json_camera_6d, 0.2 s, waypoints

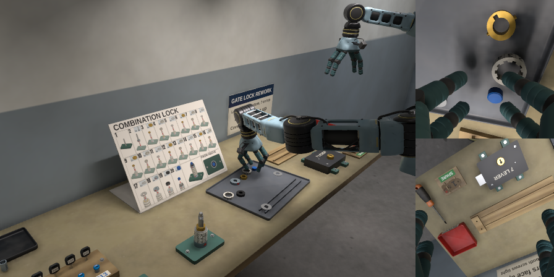R 547 -270 1383, -2 92 39, -95 10 -28, 112, tips 19 -66 131, 19 66 131, -19 66 131, -19 -66 131. L 183 105 1354, 21 87 45, -82 -10 57, 34, tips 18 25 131, 19 -25 131, -19 -25 131, -19 25 131. Base. Camera 660, 2 -92 -39
{"right": {"position": [0.547, -0.270, 1.383], "rotation": [0.297, 0.378, -0.877, -0.955, 0.101, -0.280], "gripper": 0.112, "thumb": [0.019, -0.066, 0.131], "index": [0.019, 0.066, 0.131], "middle": [-0.019, 0.066, 0.131], "ring": [-0.019, -0.066, 0.131]}, "left": {"position": [0.183, 0.105, 1.354], "rotation": [-0.537, 0.486, -0.689, -0.817, -0.097, 0.569], "gripper": 0.034, "thumb": [0.018, 0.025, 0.131], "index": [0.019, -0.025, 0.131], "middle": [-0.019, -0.025, 0.131], "ring": [-0.019, 0.025, 0.131]}, "base": [0.000, 0.000, 0.000]}

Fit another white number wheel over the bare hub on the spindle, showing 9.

{"right": {"position": [0.547, -0.270, 1.383], "rotation": [0.297, 0.378, -0.877, -0.955, 0.101, -0.280], "gripper": 0.112, "thumb": [0.019, -0.066, 0.131], "index": [0.019, 0.066, 0.131], "middle": [-0.019, 0.066, 0.131], "ring": [-0.019, -0.066, 0.131]}, "left": {"position": [0.183, 0.111, 1.355], "rotation": [-0.538, 0.485, -0.690, -0.817, -0.098, 0.568], "gripper": 0.034, "thumb": [0.018, 0.025, 0.131], "index": [0.019, -0.026, 0.130], "middle": [-0.019, -0.025, 0.131], "ring": [-0.019, 0.025, 0.131]}, "base": [0.000, 0.000, 0.000]}
